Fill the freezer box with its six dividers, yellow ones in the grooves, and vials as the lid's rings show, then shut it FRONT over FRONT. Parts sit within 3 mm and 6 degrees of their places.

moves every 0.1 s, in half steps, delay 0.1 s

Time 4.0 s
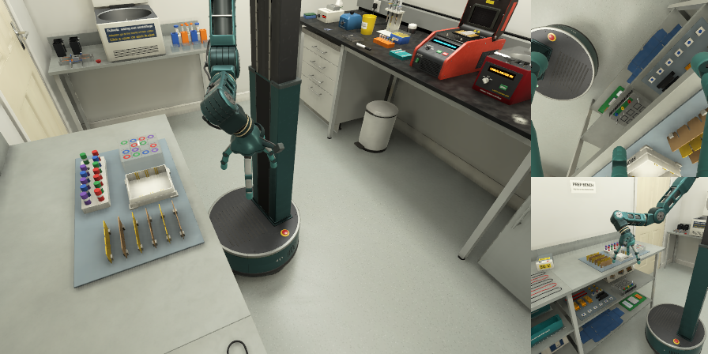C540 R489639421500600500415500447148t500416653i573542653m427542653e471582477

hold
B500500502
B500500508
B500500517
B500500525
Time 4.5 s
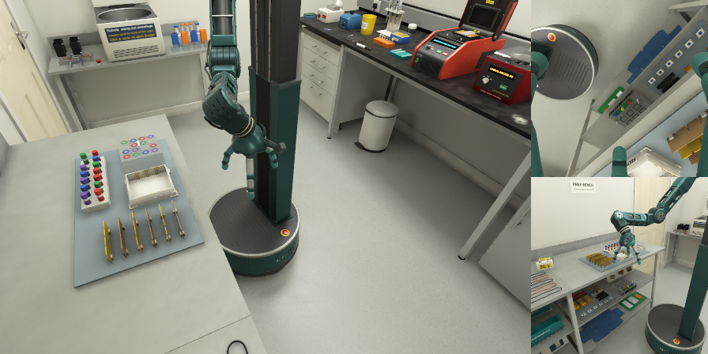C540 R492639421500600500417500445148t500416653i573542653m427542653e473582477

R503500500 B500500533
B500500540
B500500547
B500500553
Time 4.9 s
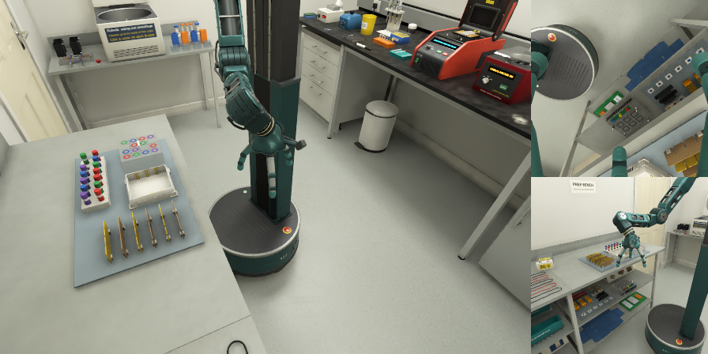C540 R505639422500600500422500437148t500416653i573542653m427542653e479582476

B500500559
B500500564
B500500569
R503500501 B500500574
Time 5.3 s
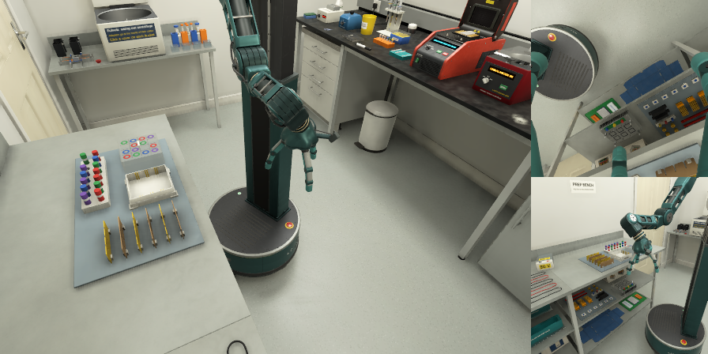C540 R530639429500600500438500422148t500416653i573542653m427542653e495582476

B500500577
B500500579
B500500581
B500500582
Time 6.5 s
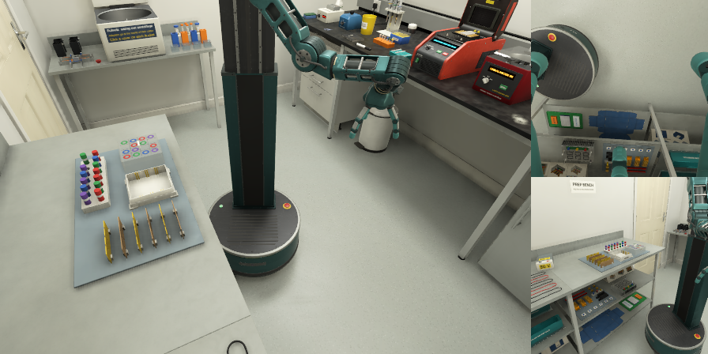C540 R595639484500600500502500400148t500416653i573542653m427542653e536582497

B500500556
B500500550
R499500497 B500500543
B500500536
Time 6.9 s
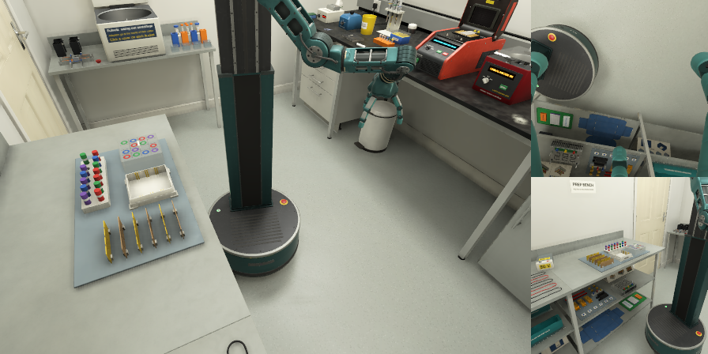C540 R603639503500600500518500402148t500416653i573542653m427542653e543582506

B500500528
B500500520
R498498499 B500500512
B501500504
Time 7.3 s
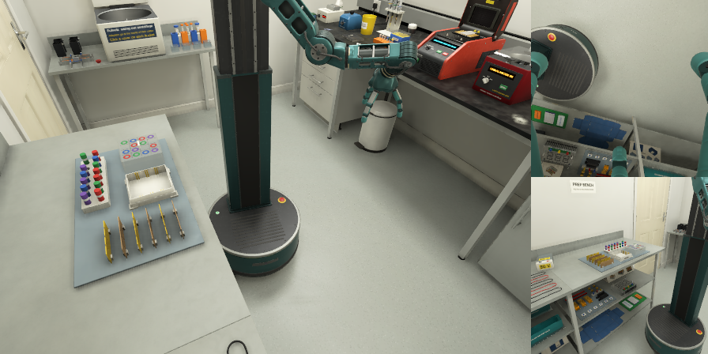C540 R606639512500600500526500403148t500416653i573542653m427542653e547582511

R499500497 B506500500
B516500499
B527500499
B537500499
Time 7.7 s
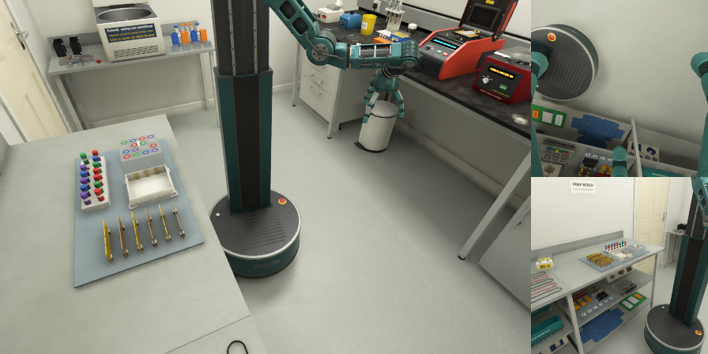C540 R608639507500600499526499403148t500416653i573542653m427542653e549582505

B546500500
B553500500
B559500500
B563500500
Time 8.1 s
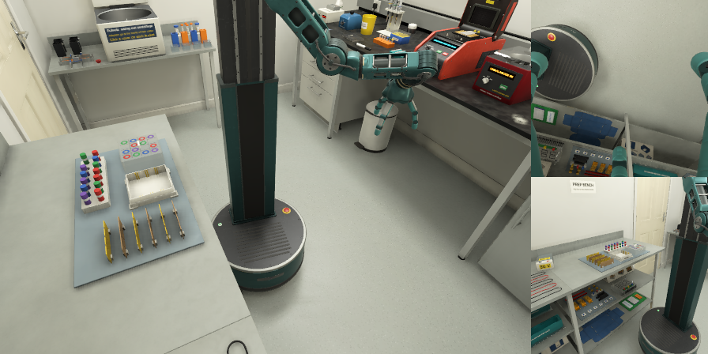C540 R613639487500600500526500403148t500416653i573542653m427542653e553582490

B566500500
B567500500
B565500500
B562500500
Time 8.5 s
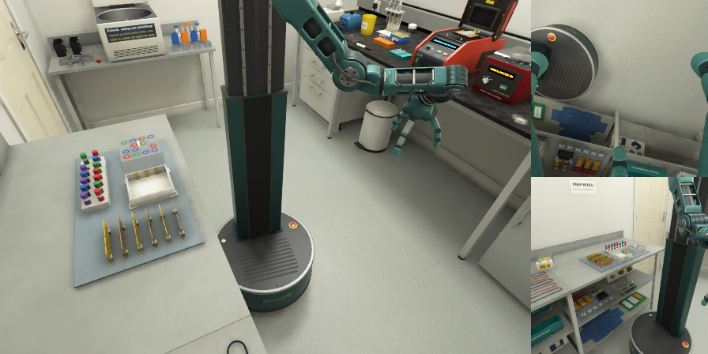C540 R620639459500600500526500403148t500416653i573542653m427542653e560582462

B558500499
B552500499
B545500500
B536500500
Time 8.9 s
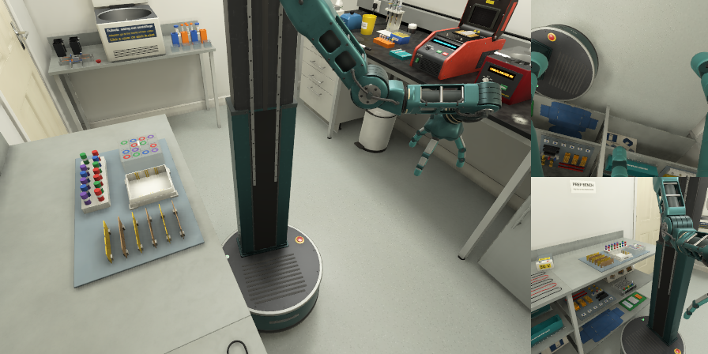C540 R627639435500600500526500403148t500416653i573542653m427542653e567582437

B526500500
B515500500
B505500499
R497498508 B500500496
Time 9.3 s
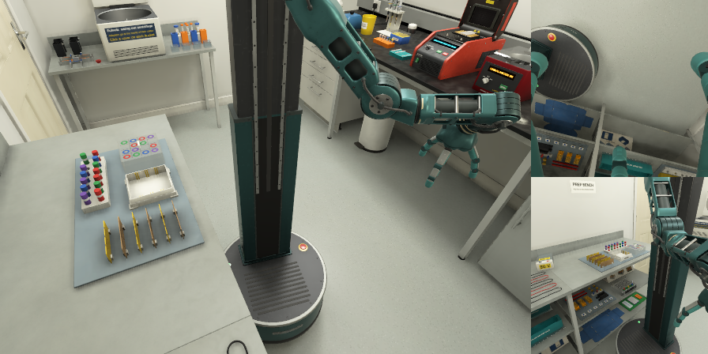C540 R630640425500600500526500403148t500416653i573542653m427542653e570581426

B499500490
B499500482
B500500474
R500500493 B501500468
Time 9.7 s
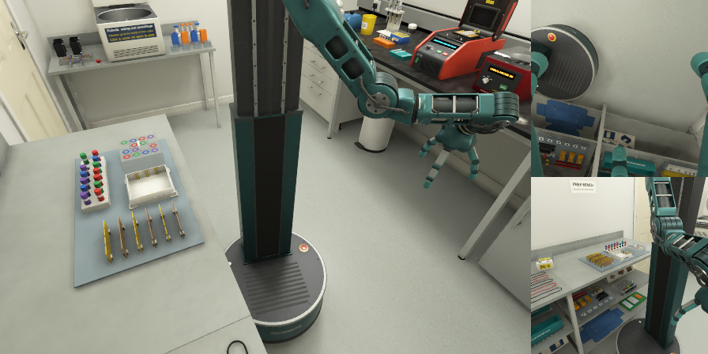C540 R628639422500600500522500402148t500416653i573542653m427542653e569582424

B500500463
B500500457
B500500451
B500500446
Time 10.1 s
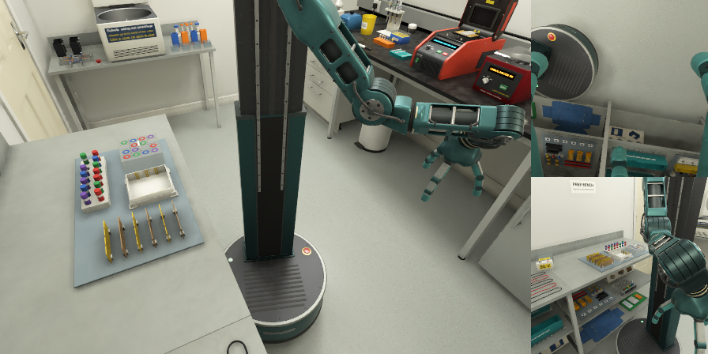C540 R621639405500600500508500400148t500416653i573542653m427542653e563582415

B500500441
B500500436
R499500498 B500500432
R498500500 B500500428
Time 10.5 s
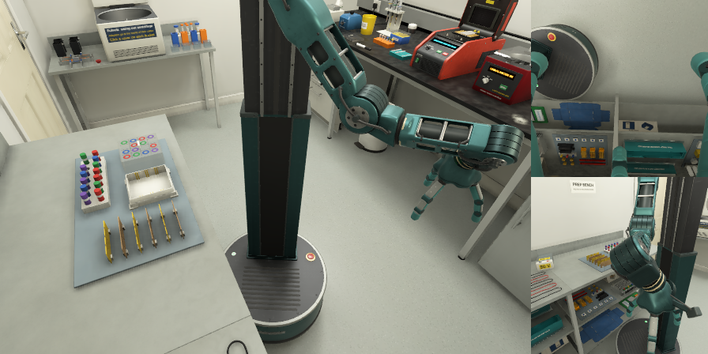C540 R608639384500600500489500401148t500416653i573542653m427542653e553582406

B500500425
B500500423
B500500420
B500500417
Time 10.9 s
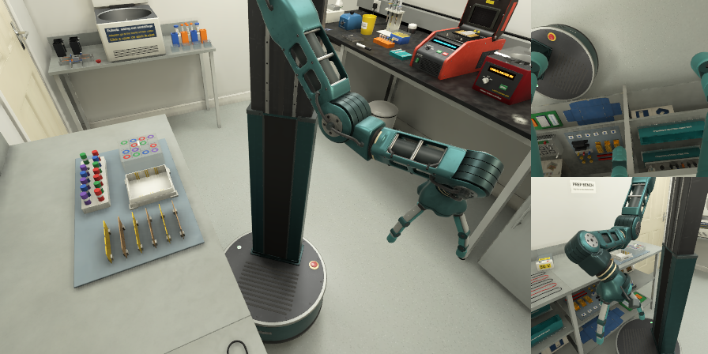C540 R591639366500600500469500405148t500416653i573542653m427542653e543582399

B500500416
R498500500 B500500416
B500500416
B500500416
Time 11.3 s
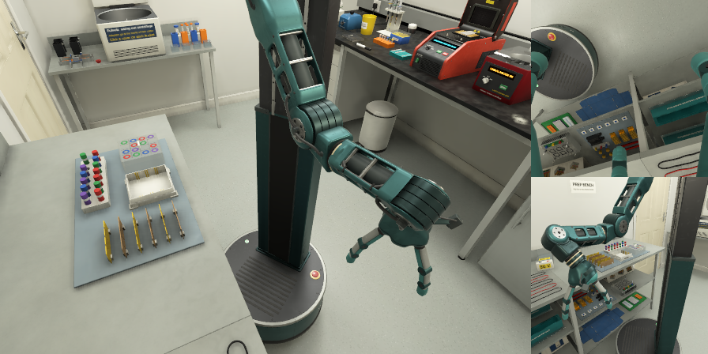C540 R560639346500600500443500418148t500416653i573542653m427542653e522582391

B500500417
B500500419
B500500421
B500500424
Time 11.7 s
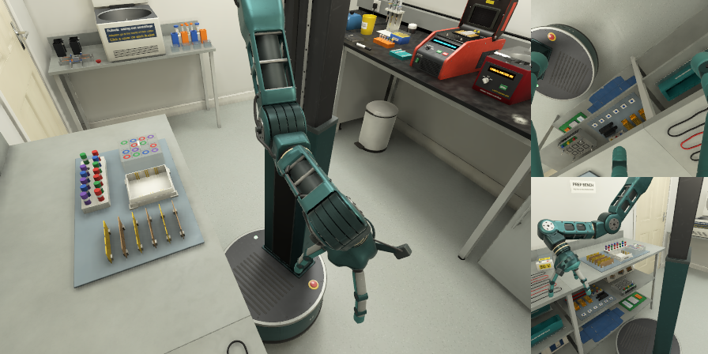C540 R534639338500600500427500432148t500416653i573542653m427542653e509582390

B500500427
B500500430
B500500434
B500500439
